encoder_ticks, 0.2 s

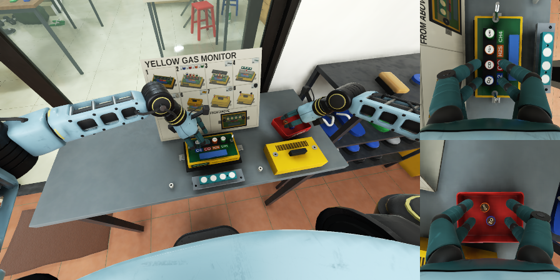R joints 55 87 -73 103 82 -46 94, 493 -437 45, 44 10 -89, 22 -98 0, 54, tips 19 -35 131, 19 35 131, -19 35 131, -19 -35 131. L joints 81 27 -92 99 -90 60 -110, 444 -46 85, 0 -45 -89, -100 0 0, 28, tips 19 22 131, 19 -22 131, -19 -22 131, -19 23 131. Torso joints 683. Base. Head -11 56. Camera 124 -16 551, 55 -10 -83, -19 -98 0
2673,3043,1219,3215,2985,1525,3121,54,19,-35,131,19,35,131,-19,35,131,-19,-35,131,2970,2356,1003,3176,1026,2728,791,28,19,22,131,19,-22,131,-19,-22,131,-19,23,131,683,0,0,2048,1924,2686

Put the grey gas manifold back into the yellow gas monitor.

2696,3068,1247,3280,3016,1455,3084,54,19,-36,131,19,35,131,-19,35,131,-19,-35,131,3007,2410,1028,3258,1051,2764,824,28,19,22,131,19,-22,131,-19,-22,131,-19,23,131,683,0,0,2048,1923,2685
